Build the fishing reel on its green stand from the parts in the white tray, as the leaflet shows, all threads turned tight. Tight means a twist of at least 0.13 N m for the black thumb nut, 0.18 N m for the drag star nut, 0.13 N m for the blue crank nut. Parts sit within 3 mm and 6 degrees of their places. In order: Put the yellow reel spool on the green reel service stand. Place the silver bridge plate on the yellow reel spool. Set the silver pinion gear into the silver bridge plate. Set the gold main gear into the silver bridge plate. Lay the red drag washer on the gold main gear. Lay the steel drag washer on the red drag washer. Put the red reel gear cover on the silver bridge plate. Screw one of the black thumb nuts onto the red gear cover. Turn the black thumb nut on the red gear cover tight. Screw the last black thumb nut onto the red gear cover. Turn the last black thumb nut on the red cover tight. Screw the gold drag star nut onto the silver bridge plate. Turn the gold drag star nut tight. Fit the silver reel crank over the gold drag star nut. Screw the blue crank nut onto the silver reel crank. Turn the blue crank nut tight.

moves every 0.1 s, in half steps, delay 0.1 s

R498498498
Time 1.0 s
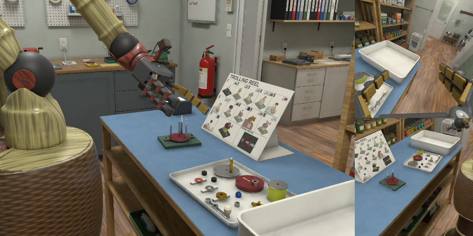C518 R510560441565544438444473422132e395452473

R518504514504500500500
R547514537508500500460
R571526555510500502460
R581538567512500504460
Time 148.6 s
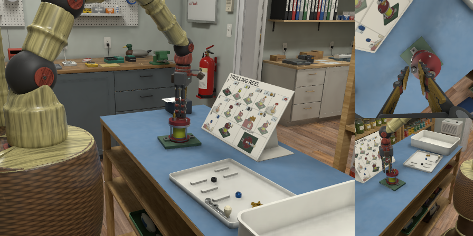C518 R507609604500600500476500403026e454477538

R500496496500434500500
R500496496500472500500
hold
hold
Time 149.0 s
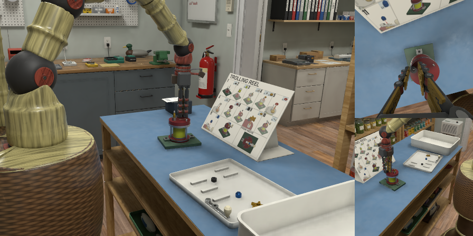C518 R507609604500600500517500401021e454477538

hold
R500496496500500500500
hold
hold
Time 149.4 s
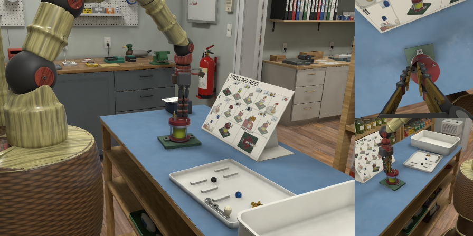C518 R507609605499600500517500401017e454477538

R500496496500546500500
R500496496500590500500
R500496496500606500500
R500496496500608500500
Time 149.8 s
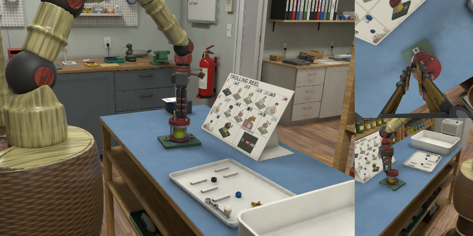C518 R507609605500600500474500403016e454477537

R500496496500610502500
R500496496500610502500
R500496496498608500500
R500496496498608500500
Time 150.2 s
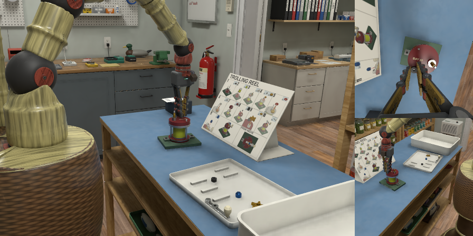C518 R507609604500600500412500453016e454477537

R500496496500608502500
R500496496500608502500
R500496496500610500500
R498496496500610500500
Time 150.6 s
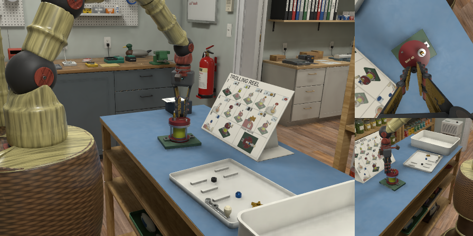C518 R507609604500600500405500532016e454477538

R498496496500608500500
R500496496500608500500
R500496496500608500500
R500496496500608500500
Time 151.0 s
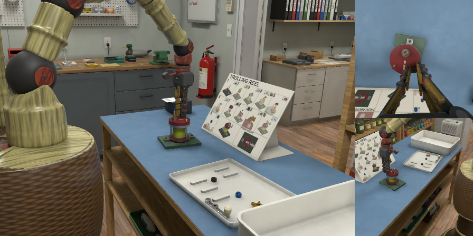C518 R507609604500600500458500591016e454477538

R500496496500610500500
R500496496500610502500
R500496496500608502500
R500496496500608500500
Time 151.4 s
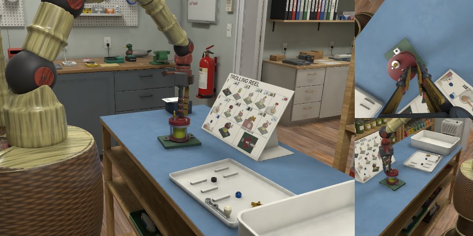C518 R507609604499600500538501593016e454477538

R500496496500608500500
R500496496500608500500
R500496496498610500500
R500496496498610500500
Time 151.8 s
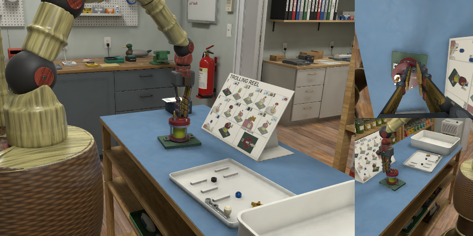C518 R506609604499600500593501536016e454477537

R500496496498608500500
R500496496500600500510
R500498496500566500500
R500500496500530500500
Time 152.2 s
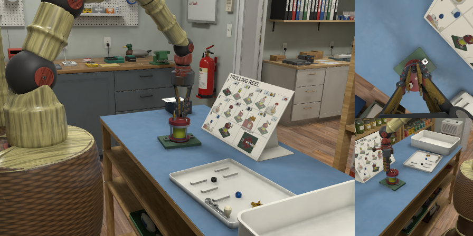C518 R506609604499600500593501462016e454477538

hold
hold
hold
R498496498
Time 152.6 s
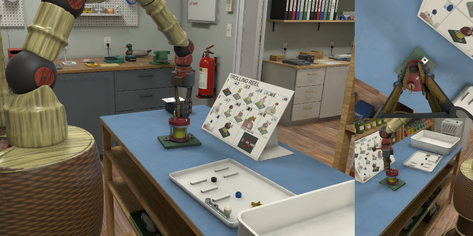C518 R507610604499600500590501456027e454477538

hold
hold
R500498498
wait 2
R498496496500452500500
R498494496500402500500
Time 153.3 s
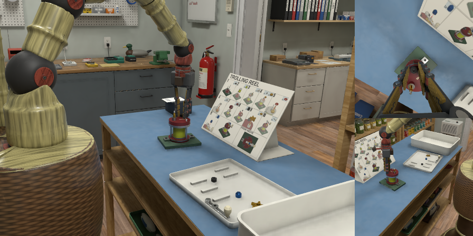C518 R507610604500600500590500456027e454477538

R498494496500384500500
R500496498502384500500
R500496498502382500500
R500496496500382500500
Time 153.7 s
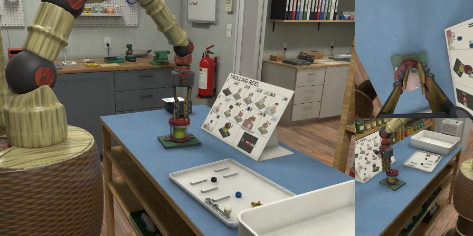C518 R506610604499600500595501533027e454477538

R500496496500384500500
R500496496500384500500
R500496496500382500500
R498496498502382500500
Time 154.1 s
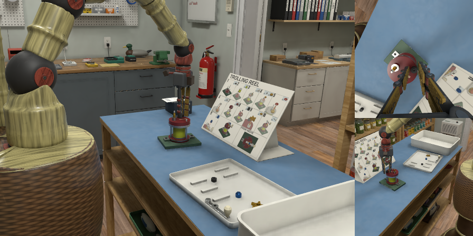C518 R507610604499600499535501594027e454477538

R498496498502384500500
R500496496500384498500
R500496496500384498500
R500496498500382500500
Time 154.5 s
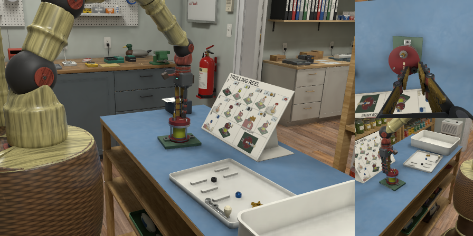C518 R507610604500600500450500587027e454477538

R500496498500382500500
R500496498500384500500
R500496498500384500500
R500496498502384500500
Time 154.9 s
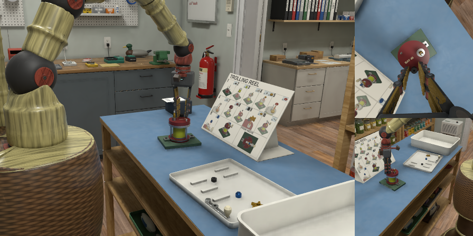C518 R507610604500600499401500517027e454477538

R498496498502382500500
R498496496500382500500
R498496498500384498500
R500496498502384498500
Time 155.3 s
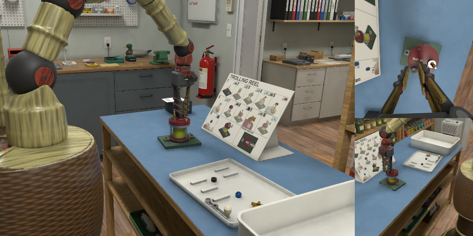C518 R507610604499600500424499435027e454477538

R498496498502382500500
R498496496500382500500
R500498496500384500500
R500496498500392500483
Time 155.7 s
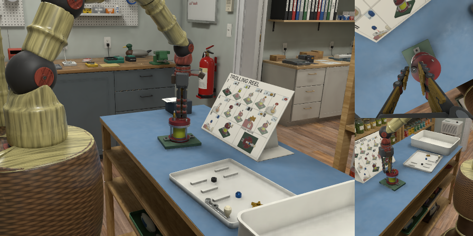C518 R507610604499600500502500400027e454477538

R500498498500428500500
R498498498502470500500
R498498496502492500500
hold
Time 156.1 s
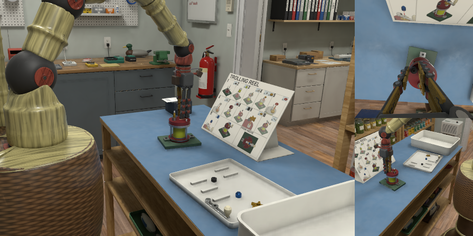C518 R507610605499600500554500416027e454478538

hold
hold
hold
R500496496500500500492
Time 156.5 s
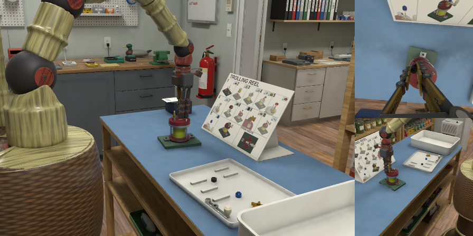C518 R507610604499600500554501416017e454477538

hold
hold
R500496496500548500500
R500496498500594500500
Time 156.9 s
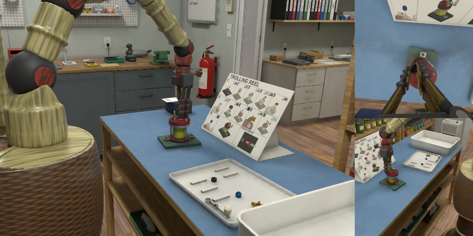C518 R507610604499600500554501416016e454477538

R500496498498612500500
R500496498498612500500
R500496496500612500500
R500496496500612500500
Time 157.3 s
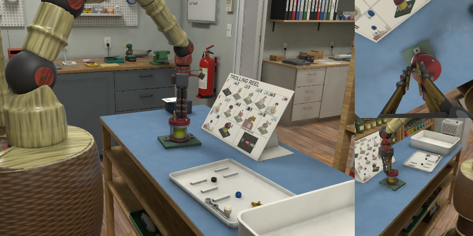C518 R507610605500600500481500402016e454477538

R500496496500614500500
R500496496500614500500
R500496496500612502500
R500496496500612502500
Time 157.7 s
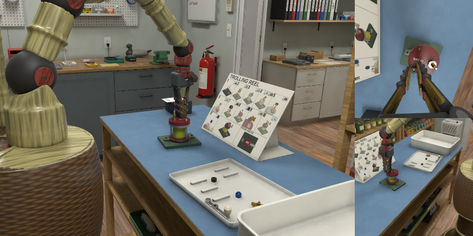C518 R507610605500600500414500449016e454477538

R500496496500614502500
R500496496500614500500
R500496496500612500500
R500496496500612502500
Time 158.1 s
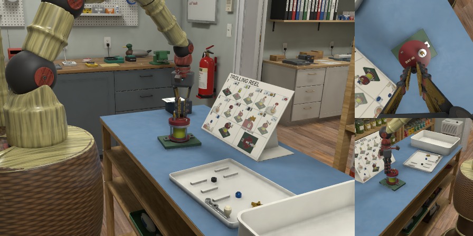C518 R507610604500600500405500531016e454477538

R498496496500612502500
R498496496500612500500
R498496496500614500500
R498496496500614500500
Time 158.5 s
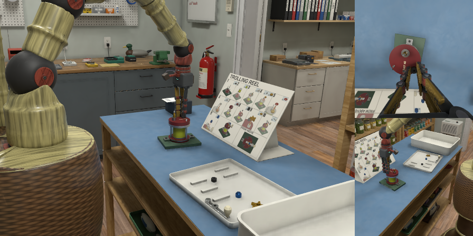C518 R507610604500600500460500592016e454477538

R498496496500614500500
R498496496500614500500
R498496496500612500500
R500496496500612500500
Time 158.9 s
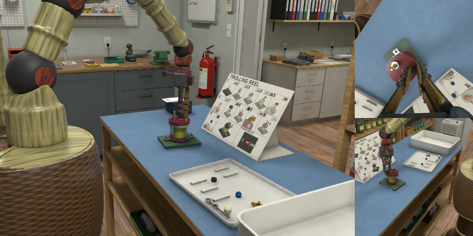C518 R507610604500600499542501591016e454477538

R500496496502614500500
R500496496502610500500
R500496496500588502500
R500496496500562502500
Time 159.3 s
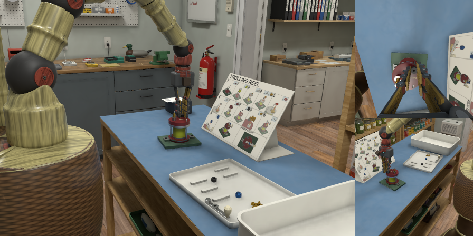C518 R506610604500600500595500531016e454477538

R500496496502540500500
R498496496502524500500
R500496496500514500500
R500496496500508500500
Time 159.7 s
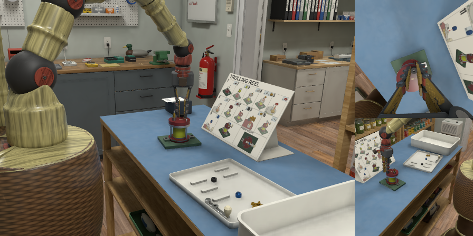C518 R506610605500600500600500499016e454477538

R500496496502506500500
hold
hold
R500496496500502500510
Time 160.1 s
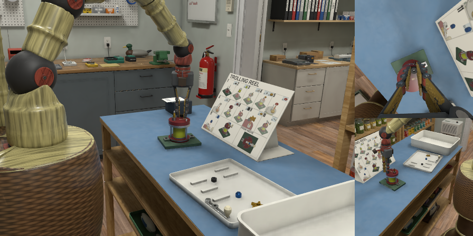C518 R506610605500600500600500495016e454477538

hold
hold
hold
hold
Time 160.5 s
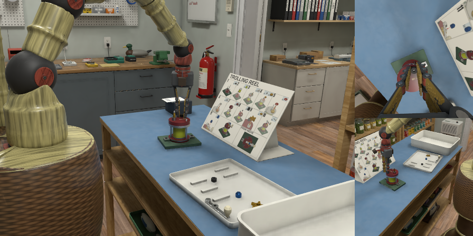C518 R507610605500600500600500494018e454477538

hold
hold
hold
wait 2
R500480496
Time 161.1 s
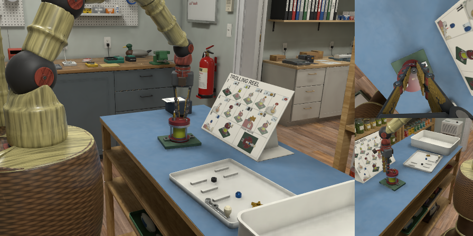C518 R507610605500600500600500494025e454478538

R500460496
R502432496
R500420488500498500500
R507438460500488500500
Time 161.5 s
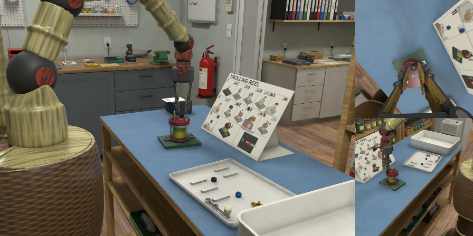C518 R507603605500600500600500494026e452474536

R517458430500478500503
R528478402500472502500
R532494385500470500500
R532506377498468500500
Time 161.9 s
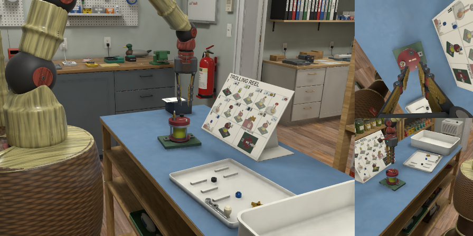C518 R510594591500600501600500508026e451466526

R532510379498468500500
R532516379498468500500
R532522379498470500500
R532524381498470498500
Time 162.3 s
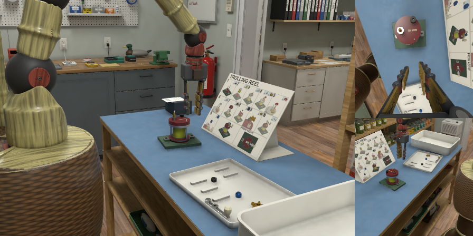C518 R517596565499600501595501531029e453461513

R530528380498468498500
R532532383498468500500
R530538382498468500500
R532542385498468498500
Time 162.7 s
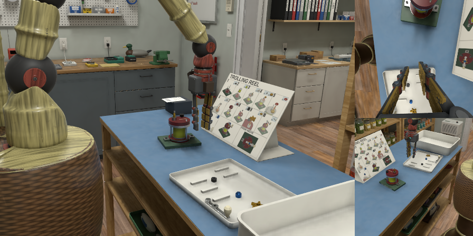C518 R524603540499600501585500552029e457461503

R530548388498468498500
R528560394498468500500
R524568404498470498500
R517566432498476498500
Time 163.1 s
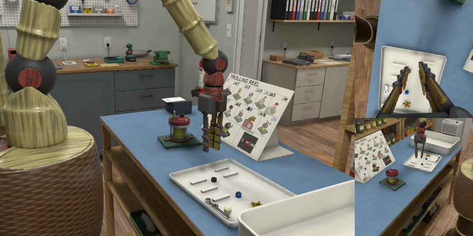C518 R530614516499600501570500571029e465465494

R509554462498482498500
R502534484498490498500
R500516496498494498500
R500504502
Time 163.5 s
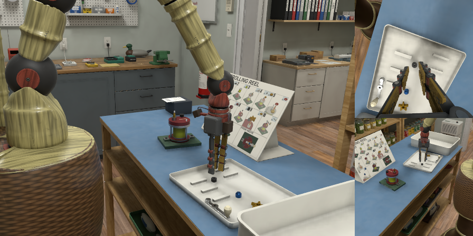C518 R533626506499600500560500580029e472472491

hold
hold
R498496500
hold
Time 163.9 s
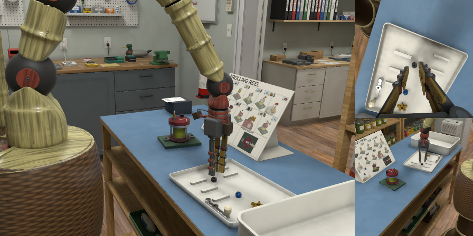C518 R533627506500600500559501581029e473473491

hold
hold
R496496502
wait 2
R498498500
hold
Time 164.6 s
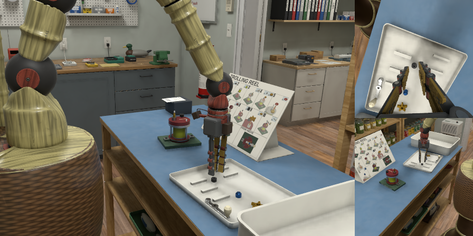C518 R533627506500600500559501581029e473473491

R498506500
R498520500
R498530500
R498526500
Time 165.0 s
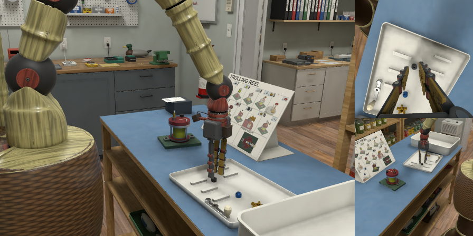C518 R533630506499600500559501581029e474474492

R496518500
R496508500
R498502500
R498500500
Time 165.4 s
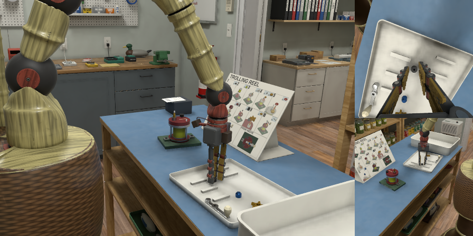C518 R532634506499600500559501581029e476477492

hold
R498498500500500500481
R498496500
hold
hold
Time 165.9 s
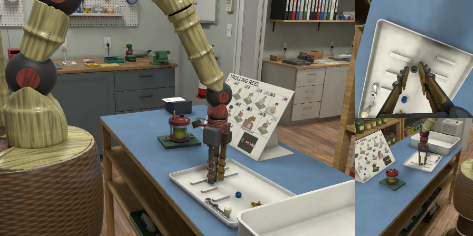C518 R532635506499600500559501581028e477478492

hold
hold
hold
hold
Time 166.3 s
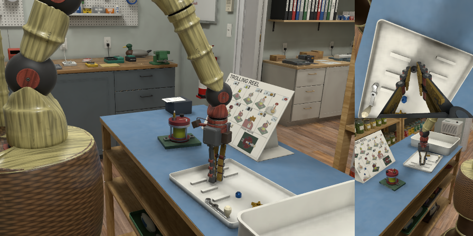C518 R532635506499600500559501581017e477477492

hold
hold
R498472500
R498448500500494500500
R496432504500466500500
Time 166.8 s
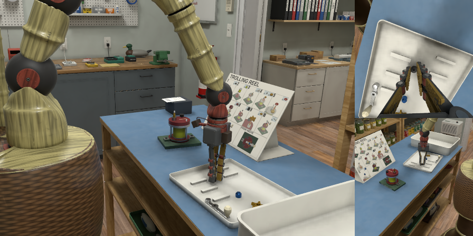C518 R533633506499600500559501581017e476476492

R492430510500436500500
R494426522500416500500
R489426534498404500500
R487430548498400500500
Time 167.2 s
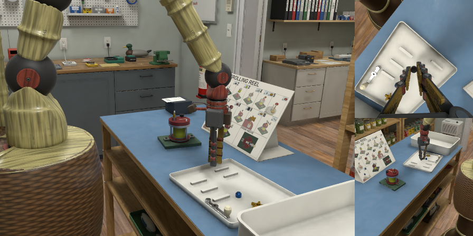C518 R532618508500600500521500598017e467467491

R485434558500400502500
R481444564500400502500
R481450568500400500500
R479456572500400500500
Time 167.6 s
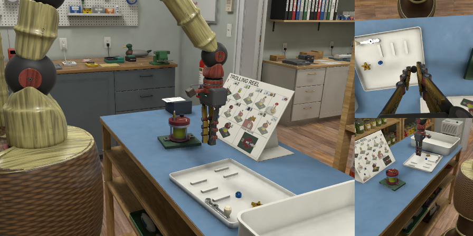C518 R529605520500600499448501586017e459461495

R477462574500400500500
R479468576502400500500
R479470578502400502500
R479476578500400502500
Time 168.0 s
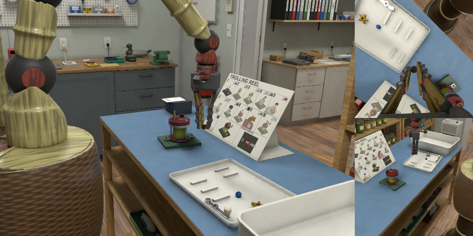C518 R525597537501600499404501527017e454458500

R479480578500400500500
R479482578502400500500
R477482578502400500500
R477488580502400500500
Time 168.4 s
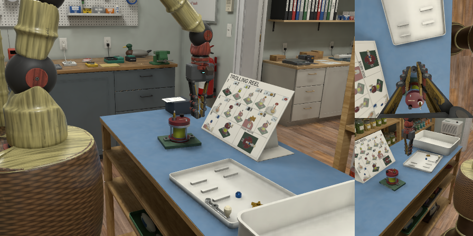C518 R520593554500600499412500453017e452458507

R479492580502400502500
R479496580502400502500
R479500578502400500500
R479506578502400500500
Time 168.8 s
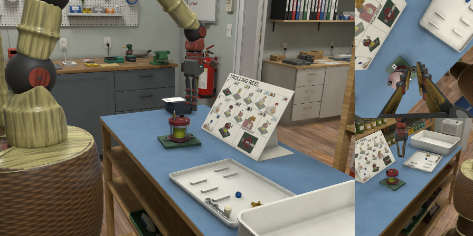C518 R516592572500600499468499405017e451461516

R479512574502404500500
R483518556502422500500
R489520534502444500500
R496514514502466500500
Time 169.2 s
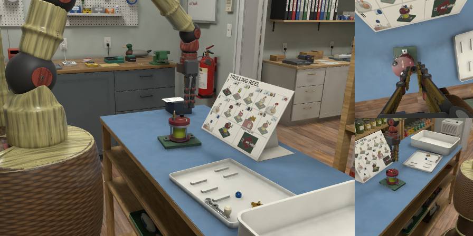C518 R512595588500600499535499406017e452466525

R498508502502482500500
hold
hold
hold
